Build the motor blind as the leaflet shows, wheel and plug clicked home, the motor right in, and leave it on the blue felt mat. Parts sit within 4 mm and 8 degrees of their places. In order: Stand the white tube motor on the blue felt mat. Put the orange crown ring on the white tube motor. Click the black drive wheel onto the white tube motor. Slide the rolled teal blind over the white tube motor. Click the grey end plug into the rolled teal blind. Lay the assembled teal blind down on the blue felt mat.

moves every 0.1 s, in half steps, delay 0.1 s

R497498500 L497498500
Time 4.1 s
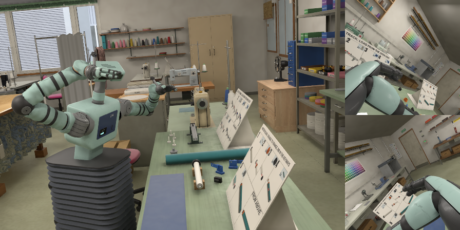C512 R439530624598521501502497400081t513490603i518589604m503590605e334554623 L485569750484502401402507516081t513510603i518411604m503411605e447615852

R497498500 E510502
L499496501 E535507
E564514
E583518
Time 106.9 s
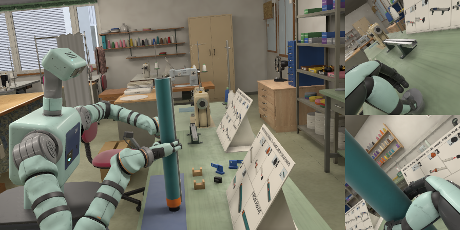C512 R489584540519503598598500481043t513510604i518565605m504566606e421625452 L490637691526596509474516405024t513479605i517443605m503442605e405580693

L496496496
L496498496t500494500i500505500m500505500
L498498498t500495500i500505500m500505500
Lt500495500i500505500m500505500
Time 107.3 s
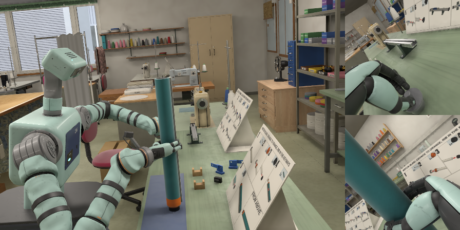C512 R489584540519503598598500481043t513510604i518565605m504566606e421625452 L489637691526596509474516405013t513474605i517448605m503447605e405579693

Lt500495500i500505500m500505500
Lt500499500i500506500m500505500
Li500501500m500505500
Lt500498499i500502499m500501500
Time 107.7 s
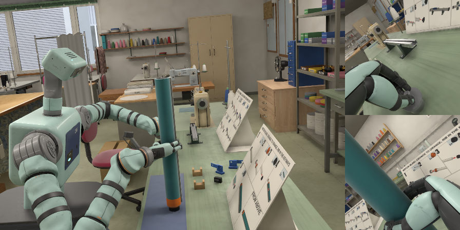C512 R489584540519503598598500481043t513510604i518565605m504566606e421625452 L490637691526596509474516405007t513472605i518452606m503453606e405580693

Lt501491497i500505498m500501499
Lt501485495i500509497m500502498
Lt501487496
hold
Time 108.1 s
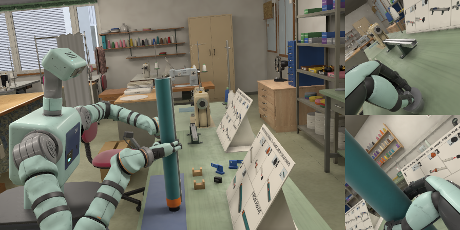C512 R489584540519503598598500481043t513510604i518565605m504566606e421625452 L490637691526596509474516405004t513469604i518453606m503453605e405580693

Lm501504498
hold
Lt502488496i499508497
L500494498
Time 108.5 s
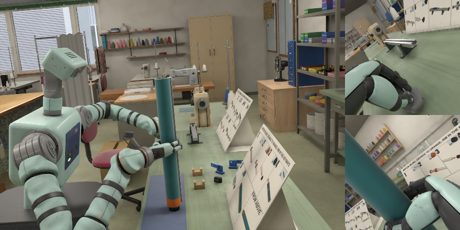C512 R489584540519503598598500481043t513510604i518565605m504566606e421625452 L490637691526596509474516405004t513469604i519453606m504453605e405580693

Li499509497
L498496498t502487496
Lm500505498
L498494498500502500500i498509496
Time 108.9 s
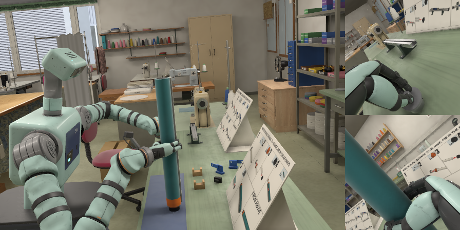C512 R489584540519503598598500481043t513510604i518565605m504566606e421625452 L490637690526596509474516405003t513469604i519453606m504453605e405580693

L498482500500510500500t502486495
L496470498500518500500
L496464490500528500500
L498466480500534500500i499510496
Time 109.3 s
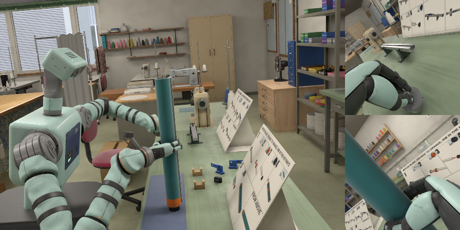C512 R489584540519503598598500481043t513510604i518565605m504566606e421625452 L490633690527596506464516408003t513469605i518453605m503453605e403575693

L498476466500536500500t503485494m500505497
L496488456500538500500
L496492450500538500500
L496496448500536500500
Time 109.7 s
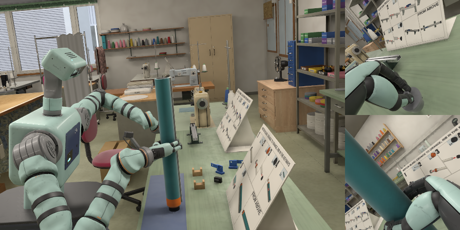C512 R489584540519503598598500481043t513510604i518565605m504566606e421625452 L489629682527596499440516422003t513469604i517453605m503453605e400564693

L496498448498536500500
L496496446498536500500
L496496446500538500500
Rt502526495i499484497m500490497 L496496448500538500500
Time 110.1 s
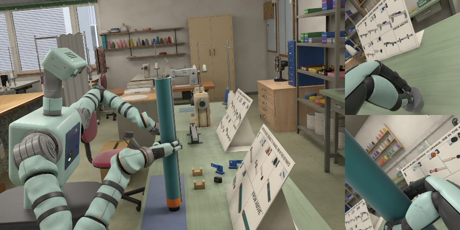C512 R489584540519503598598500481043t513510604i518565605m504566606e421625452 L489630670525596492421516441003t513469604i517453605m503453605e400559692

L496496448498536500500
L498496446498536498500
L498496446498538498500
L496496448498538500500
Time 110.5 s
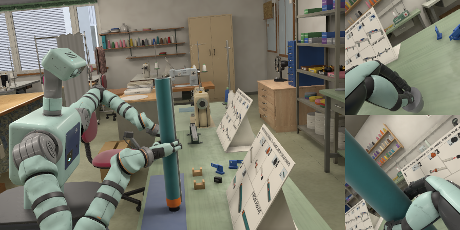C512 R489584540519503598598500481043t513510604i517565605m504566606e421625452 L489630658522596484407516466003t513469604i517453605m503453605e400559692

L496498448500536500500t501485495
L498498446500536500500
L498496446500538500500
L496496448498538500500
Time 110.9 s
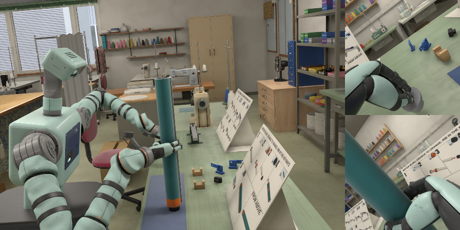C512 R489584540519503598598500481043t513510604i517565605m504566606e421625452 L488630646517596479401516493003t513469605i517453605m503453605e401563693

L496496448498536500500
L498496446500536500500
L498496446500538500500
L496498446500538500500
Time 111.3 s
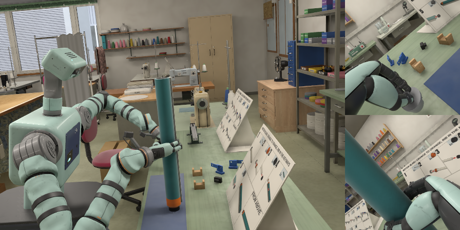C512 R489584540519503598598500481043t513510604i517565605m504566606e421625452 L488630635510596475404516521003t513469605i517453605m503453605e404567693

L496498446498536500500
L498496446498536500500
L498496446500538500500
L498496446500538500500
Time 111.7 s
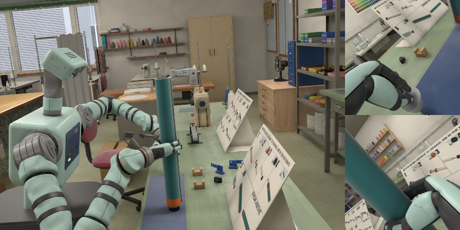C512 R489584540519503598598500481043t513510604i517565605m504566606e421625452 L487630623503596473413516547003t513469605i517453605m503453605e410572692

L498498444500536500500
L498498446500536500500
L496496446500538500500
L496496446500538500500
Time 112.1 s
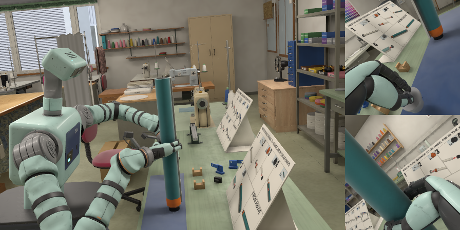C512 R489584540519503598598500481043t513510604i517565605m504566606e421625452 L487630611495596473430515570003t513469605i517453605m503453605e419581689

L498498446500536500500
L498498446500536500500
L498500446500536500500
L498504448500536498500
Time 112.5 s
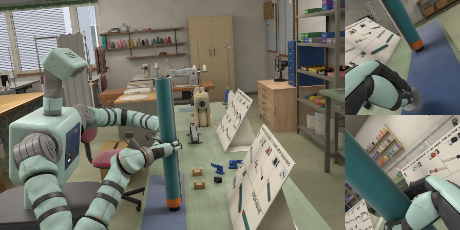C512 R489584540519502598598500481043t513510604i517565605m504566606e421625452 L486630599487596476453515587003t513469605i517453605m503453605e430589683

L496510450500534498500
L496514456500530500500
L498514468500522500500
L498514482500514500500
